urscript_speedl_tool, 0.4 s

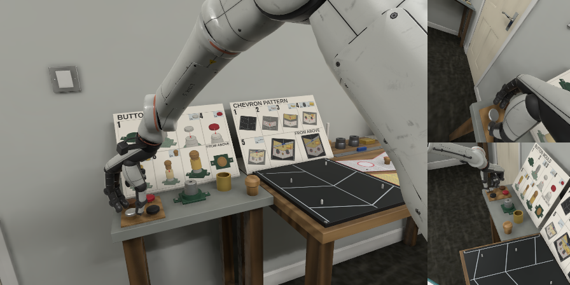R -251 332 611, 0 100 0, -88 1 48, 45, tips 21 33 177, 34 98 178, 9 99 178, -14 57 93, -30 55 84. Camera 373, -1 26 97, 100 6 0

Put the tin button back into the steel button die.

speedl(in_tool([0.000, 0.000, 0.015, 0.00, 0.00, 0.00]), a=5)
rq_move(199)
set_thumb([0.000, 0.012, 0.000])
set_index([0.000, -0.018, 0.000])
set_middle([0.000, -0.015, 0.000])
set_ring([0.000, 0.000, 0.000])
set_little([0.000, 0.000, 0.000])
